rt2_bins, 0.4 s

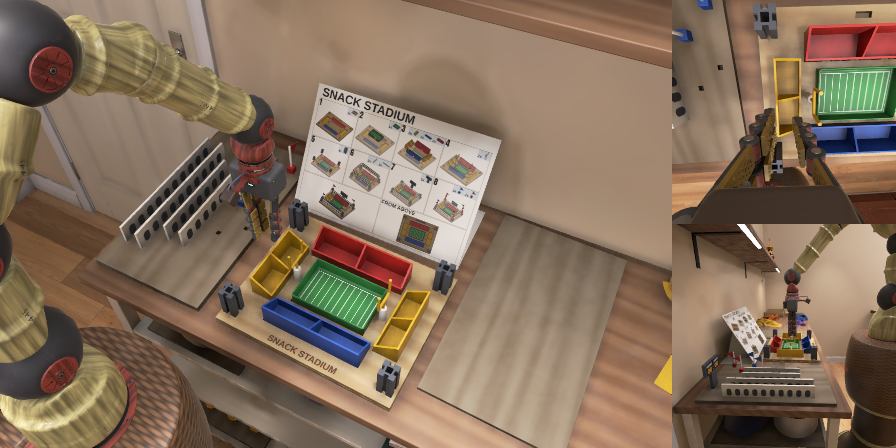R 491 -48 166, -1 -2 -100, 3 -100 2, 22. Base. Camera -91 -569 1085, 55 34 -76, 51 -86 -1

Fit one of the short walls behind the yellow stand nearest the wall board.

0 154 208 108 129 128 130 212 128 128 128
